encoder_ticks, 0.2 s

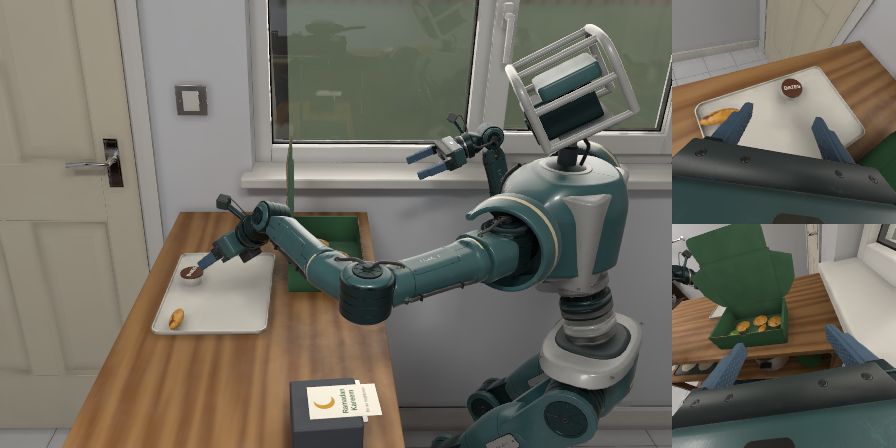R joints 31 18 5 134 -121 95 -4, 451 -148 202, 66 65 -38, 70 -71 0, 110. L joints 88 72 -85 94 -112 48 31, 607 422 124, 77 -1 -64, 1 -100 3, 83. Torso joints 327. Base. Camera -314 1252 765, 54 -73 -42, -80 -60 1
2398,2255,2102,3578,671,3125,2006,110,3048,2871,1085,3122,769,2589,2406,83,327,0,0,2048

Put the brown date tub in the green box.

2400,2255,2102,3577,672,3126,2007,110,3025,2776,1073,3000,744,2501,2387,83,326,0,0,2048
